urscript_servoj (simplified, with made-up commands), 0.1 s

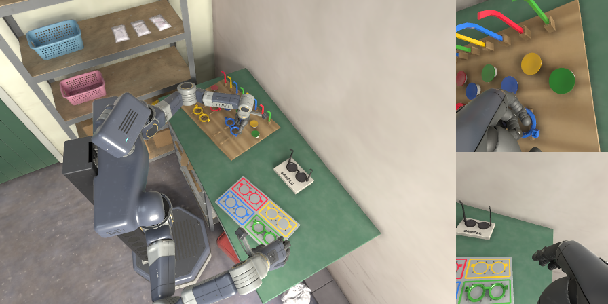R joints 89 86 -51 90 106 -89 9, 422 -396 308, 1 39 -92, 100 6 3, 96, tips 15 -12 123, 21 106 124, 4 106 125, -13 107 122, -28 104 102. L joints 38 78 -79 70 63 -104 82, 536 259 74, -37 -28 -89, -46 -78 44, 19, tips 17 -23 106, 17 -70 107, 6 -43 74, -10 -40 66, -22 -39 59. Torso joints 576. Base. Camera 228 -619 1274, 15 53 -83, 97 -26 0
right: servoj([1.5475, 1.4928, -0.8922, 1.5750, 1.8512, -1.5539, 0.1650])
right: rq_move(0)
right: set_thumb([0.015, -0.012, 0.123])
right: set_index([0.021, 0.106, 0.124])
right: set_middle([0.004, 0.106, 0.125])
right: set_ring([-0.013, 0.107, 0.122])
right: set_little([-0.028, 0.104, 0.102])
left: servoj([0.6628, 1.3680, -1.3782, 1.2256, 1.1077, -1.8156, 1.4396])
left: rq_move(205)
left: set_thumb([0.017, -0.023, 0.106])
left: set_index([0.017, -0.070, 0.107])
left: set_middle([0.006, -0.043, 0.074])
left: set_ring([-0.010, -0.040, 0.066])
left: set_little([-0.022, -0.039, 0.059])
set_torso([0.576])
set_base([0.000, 0.000, 0.0000])

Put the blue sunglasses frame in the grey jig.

right: servoj([1.5472, 1.4940, -0.8914, 1.5741, 1.8519, -1.5546, 0.1651])
left: servoj([0.6671, 1.4001, -1.4494, 1.2471, 1.0881, -1.8476, 1.6179])
left: set_thumb([0.016, -0.023, 0.106])
left: set_middle([0.006, -0.044, 0.074])
set_base([0.000, 0.000, -0.0001])
